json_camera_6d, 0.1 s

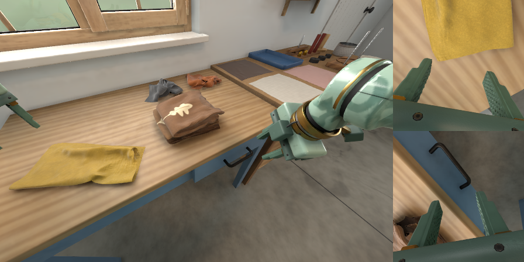R 186 41 354, -17 42 89, 5 91 -42, 47. L -464 7 334, 0 69 72, -37 67 -65, 70. Base. Head 6 46. Camera 1129, 0 -70 -72
{"right": {"position": [0.186, 0.041, 0.354], "rotation": [0.985, 0.024, 0.173, 0.052, 0.905, -0.422], "gripper": 0.047}, "left": {"position": [-0.464, 0.007, 0.334], "rotation": [0.930, 0.263, -0.256, -0.367, 0.670, -0.645], "gripper": 0.070}, "base": [0.000, 0.000, 0.000], "head": [0.100, 0.799]}

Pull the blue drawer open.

{"right": {"position": [0.192, 0.048, 0.363], "rotation": [0.963, -0.061, 0.263, 0.153, 0.926, -0.345], "gripper": 0.047}, "left": {"position": [-0.450, 0.008, 0.332], "rotation": [0.891, 0.322, -0.320, -0.454, 0.643, -0.617], "gripper": 0.075}, "base": [0.000, 0.000, 0.000], "head": [0.101, 0.797]}
